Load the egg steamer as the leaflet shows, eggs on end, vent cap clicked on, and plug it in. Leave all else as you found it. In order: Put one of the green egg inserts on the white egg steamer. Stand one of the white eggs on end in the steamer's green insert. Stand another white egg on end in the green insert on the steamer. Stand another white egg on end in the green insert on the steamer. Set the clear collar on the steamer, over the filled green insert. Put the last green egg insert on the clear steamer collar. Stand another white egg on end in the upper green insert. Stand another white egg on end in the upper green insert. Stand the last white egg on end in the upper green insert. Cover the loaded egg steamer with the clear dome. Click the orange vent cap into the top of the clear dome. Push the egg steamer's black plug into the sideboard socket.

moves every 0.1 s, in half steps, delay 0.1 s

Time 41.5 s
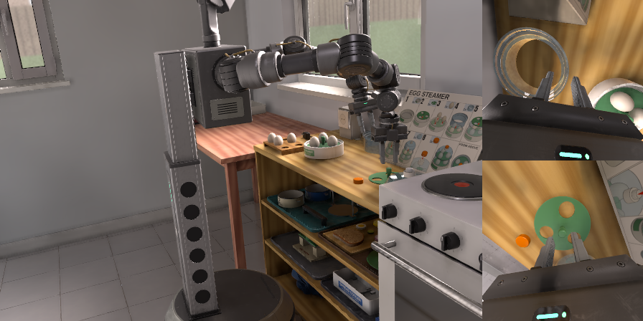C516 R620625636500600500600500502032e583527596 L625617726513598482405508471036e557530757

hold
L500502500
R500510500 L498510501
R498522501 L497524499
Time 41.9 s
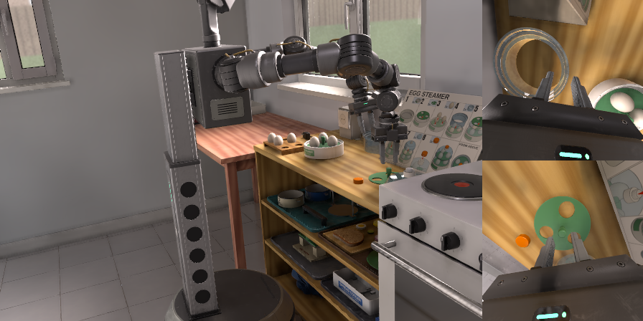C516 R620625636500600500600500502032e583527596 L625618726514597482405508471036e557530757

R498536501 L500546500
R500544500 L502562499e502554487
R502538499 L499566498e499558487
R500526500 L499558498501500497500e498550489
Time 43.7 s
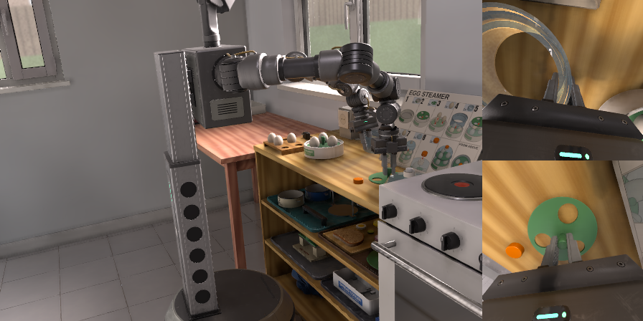C516 R620635636500600500600500502016e584534598 L625636725514597483405509471016e556546753

L482444497501484502500
L465434493502470503500
L451436487502464503500
L441444483501462502500
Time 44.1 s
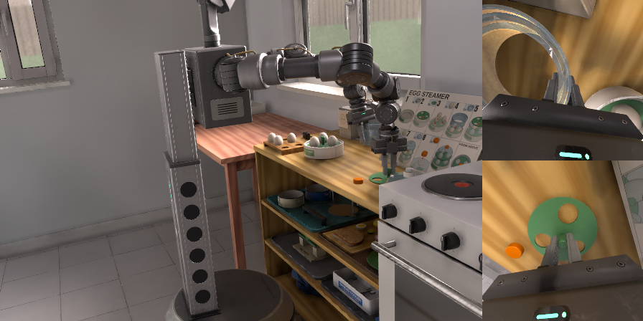C516 R620635636500600500600500502016e584534598 L621626724515598485409508460016e557535760

L436450482501460502500
L435456480501462502500
L432460480501462502500
L431462481501462502500
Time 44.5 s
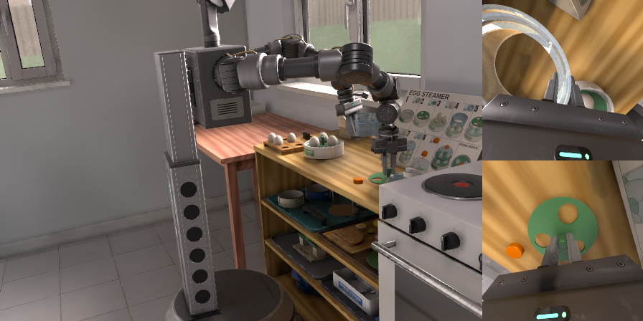C516 R620635636500600500600500502016e584534598 L608615721518598490424508436016e556526769

L432460482501462502500
L431460481500460500500e494460497
L429464479500460500500e492442482
L427470478502462499500e491440473
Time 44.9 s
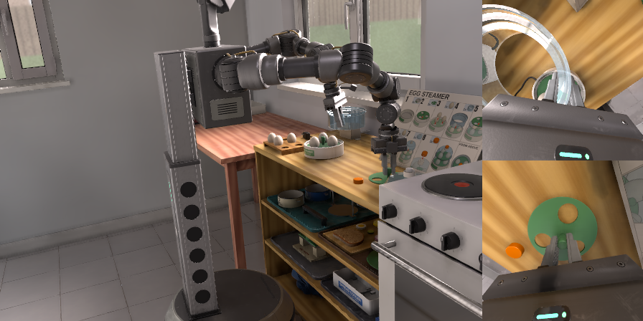C516 R620635636500600500600500502016e584534598 L596607717519598495442508419016e554520771

L427488478502462499500e494458466
L431510481501462497500e495470461
L453530488499468498500e501496467
L479536496500476500500e506516475
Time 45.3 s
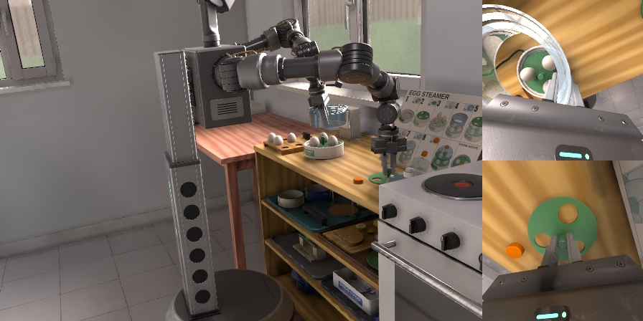C516 R620635636500600500600500502016e584534598 L579603712522597502471509405016e553510765

L495526499500486500500
L498510501
hold
hold
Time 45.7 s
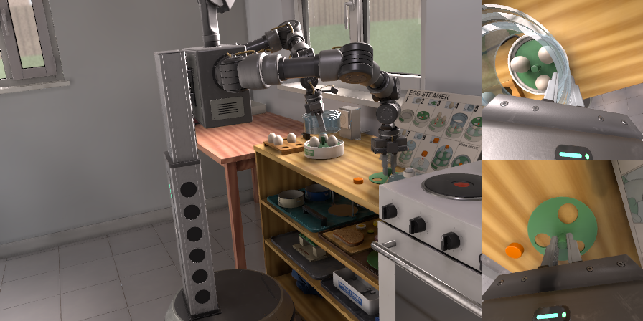C516 R620635636500600500600500502016e584534598 L576609712522597504482508402016e554513762

L502510499503500501500
L504524500
L503546501503500501500
L501558502
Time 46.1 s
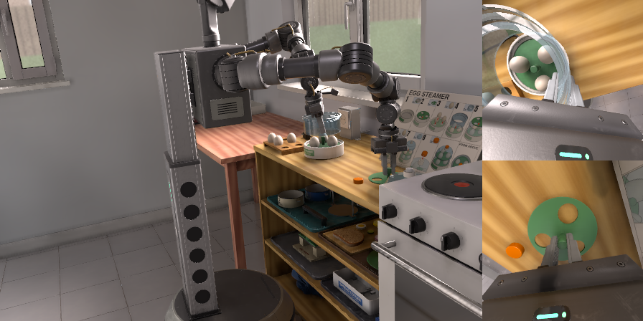C516 R620635636500600500600500502016e584534598 L576610712522597505482509402016e554515761

L500556500
L500538500
L498524501
L498516501
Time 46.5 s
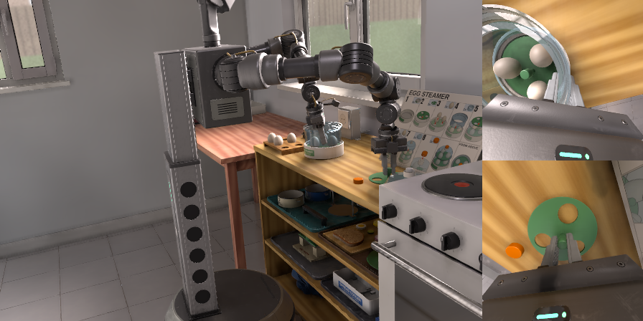C516 R620635636500600500600500502016e584534598 L577622712522597506482510402016e556523760

hold
L500502500
hold
hold
L500500500
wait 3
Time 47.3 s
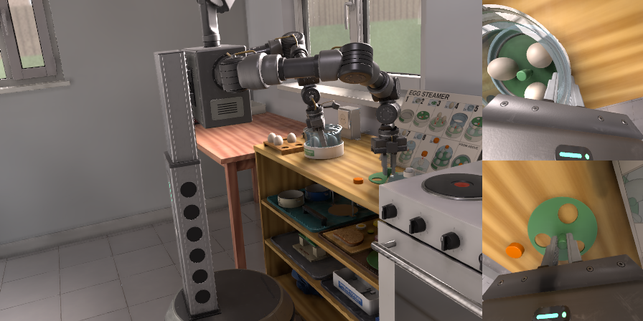C516 R620635636500600500600500502016e584534598 L577624712522597506482510402016e556525759

hold
hold
hold
hold
L500500500500500500520
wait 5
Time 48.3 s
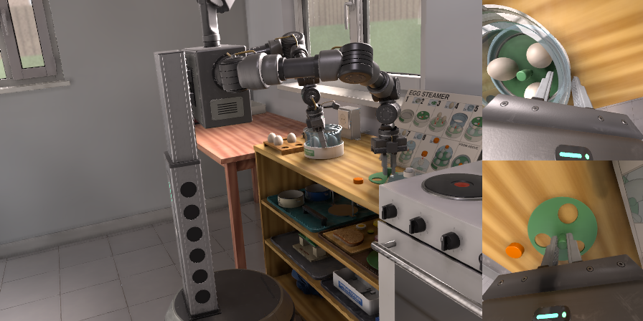C516 R620635636500600500600500502016e584534598 L577624712522597505482509402036e556525759

R500496500 L500496500
R498482501 L498482501
R495462508 L498460501
R487442529500496500500 L500428500
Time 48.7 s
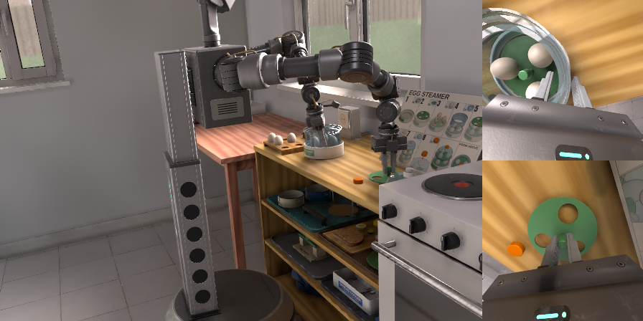C516 R620633636500600500600500502016e584533598 L577622712522597506482510402036e556524760

R478430550500494500500 L499406503
R467434570500494500500 L492400510498496501500e479420519
R461448583500492500500 L484416524497490502519e472412528
R458458590500492500500 L471452545491480505500e476442554
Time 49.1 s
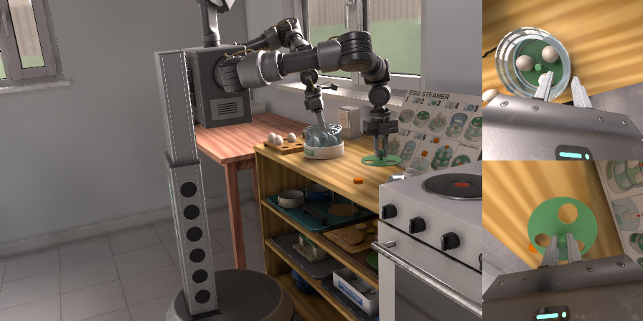C516 R614620648501600500600499506016e584525600 L576603713522598505484509402036e553510762

R459464592499492503500 L457488565486470508500
R460466593499492503500 L450510573486466511500
R458466594500492500500 L451516575487466510500
R458466590500492500500 L452518572487466510500
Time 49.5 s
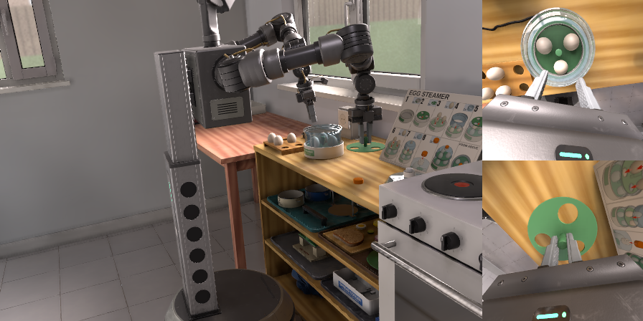C516 R607613665500600500599500511016e587520613 L568600724516599501502500400055e549504778

R457464588500492500500e500460579 L450516569488466512500
R458464590501494502500e494452585 L448516570488466512500
R459464592500494500500e492460581 L450518573490468511500
R459464592500492500500e490472578 L450518573491468512500
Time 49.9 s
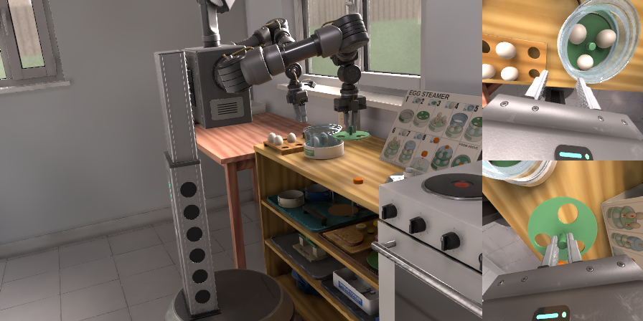C516 R597605686500600499599500517016e587513629 L556604742509599494530492405055e543509798

R460466589500492500500e487478577 L451516571491466512500
R458466590501492502500e484480579 L451516571492466514500
R458464590502492499500e480480579 L453516570492466514500
R457468593502492499500e474480582 L451516571492466514500
